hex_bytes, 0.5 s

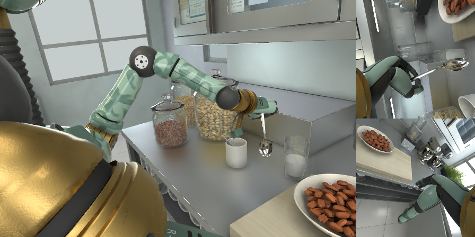R 11 192 82, 0 100 0, 100 0 -7, 81, tips 13 -10 103, 18 89 104, 3 90 105. L 226 256 645, 17 63 76, -98 19 6, 1, tips 14 -27 90, 15 -46 92, 5 -36 59. Camera 504, -4 34 94, 99 11 0

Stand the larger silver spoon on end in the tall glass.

8068027FF8008008000008008008008008008008008008006673D6931B4E766A33FEB800800800800800800800800800
